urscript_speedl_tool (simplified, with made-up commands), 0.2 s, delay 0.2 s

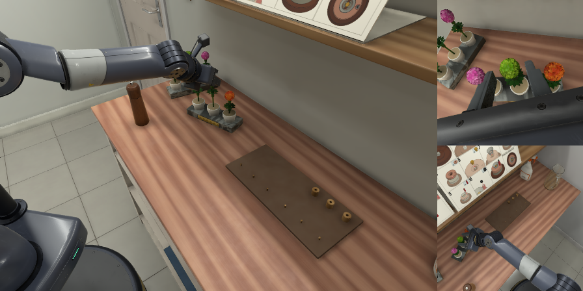R -46 415 772, 35 63 69, 89 0 -45, 45. Base. Camera 568, -3 66 75, 100 4 0

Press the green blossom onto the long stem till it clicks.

speedl(in_tool([0.085, -0.173, -0.033, 0.00, 0.00, 0.00]), a=5)
rq_move(150)
set_base([0.000, 0.000, 0.00])
